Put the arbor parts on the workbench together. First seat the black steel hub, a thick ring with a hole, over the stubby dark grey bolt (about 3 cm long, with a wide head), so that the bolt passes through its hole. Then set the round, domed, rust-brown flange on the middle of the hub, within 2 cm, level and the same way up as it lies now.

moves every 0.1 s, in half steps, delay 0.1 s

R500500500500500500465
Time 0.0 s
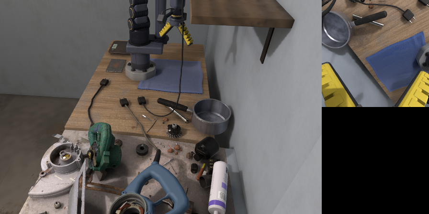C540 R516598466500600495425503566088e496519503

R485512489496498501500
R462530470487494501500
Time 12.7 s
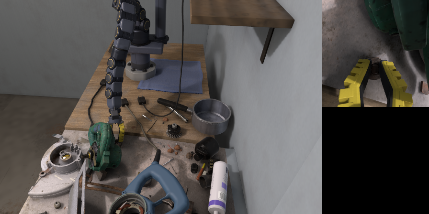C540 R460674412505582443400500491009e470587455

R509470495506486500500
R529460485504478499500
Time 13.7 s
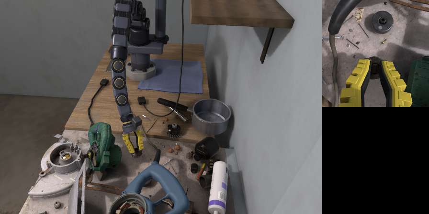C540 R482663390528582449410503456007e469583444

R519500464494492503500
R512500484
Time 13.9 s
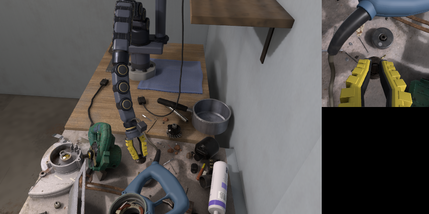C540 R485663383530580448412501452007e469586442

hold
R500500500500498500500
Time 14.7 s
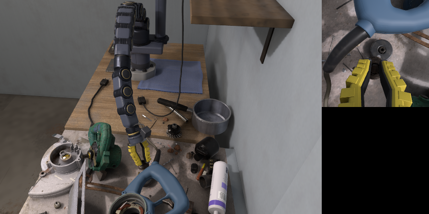C540 R488663377530580448414500449007e471590439

R506504465
R504510475
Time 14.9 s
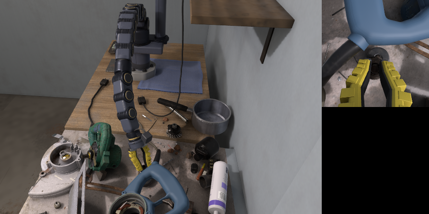C540 R489664373530580448414500449007e472593437

R504512486
R499510493
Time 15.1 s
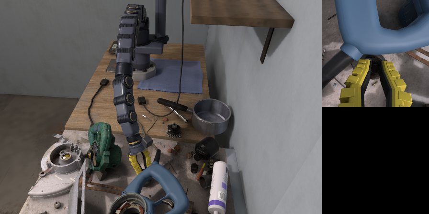C540 R490665370530580448414500449007e472597436

hold
hold
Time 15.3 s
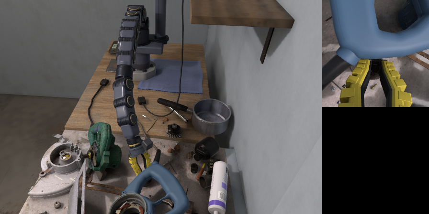C540 R490666369530580448414500449007e473599436

hold
R500502500500500500513
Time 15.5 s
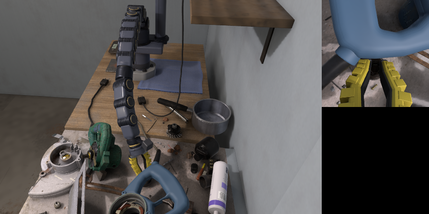C540 R490666369530580448414500449007e473599436

hold
hold
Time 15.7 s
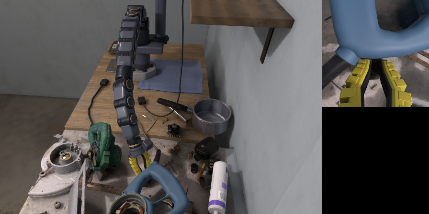C540 R490667369530580448414500449013e472599436

hold
R495488507
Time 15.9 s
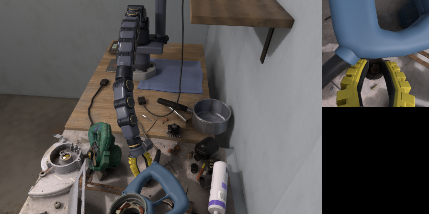C540 R490667369530580448414500449022e473599436

R487468522
R478448538
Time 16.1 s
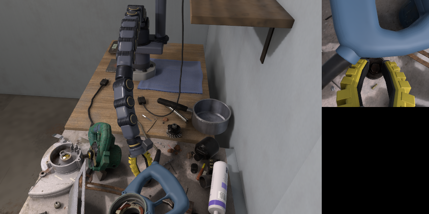C540 R489666369530580448414500449021e472598436

R470432554504500502500
R466432558
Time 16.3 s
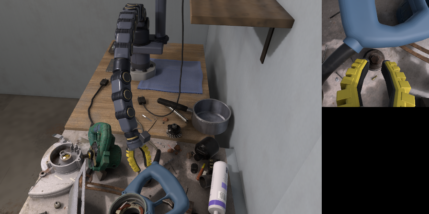C540 R487660374530580448414500449021e470590438

R472442549504500502500
R480460534
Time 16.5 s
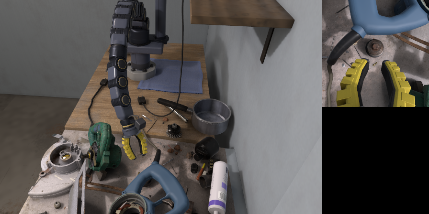C540 R483653380529581449414500450021e468579442

R492482515
hold
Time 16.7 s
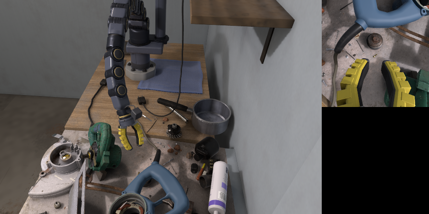C540 R481649383529581450413500450021e467573444

hold
hold
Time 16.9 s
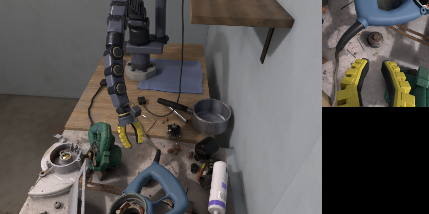C540 R481648384529582450414500450021e467573445

hold
hold
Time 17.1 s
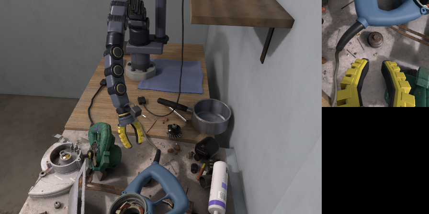C540 R481648384529582450414500450021e467573445

hold
hold
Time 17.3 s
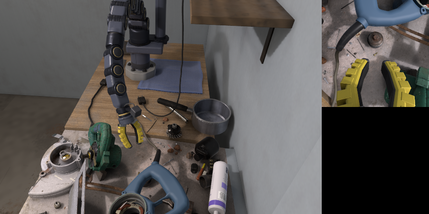C540 R480648384529582450414500450021e467573445

hold
hold
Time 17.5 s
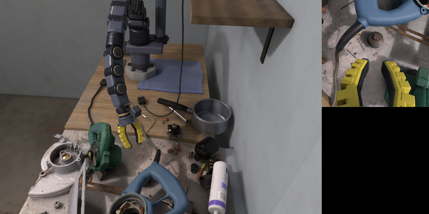C540 R480648384529582450414500450021e467573445

hold
hold
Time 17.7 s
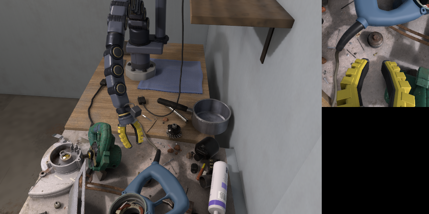C540 R480648384529582450414500450021e467573445

done
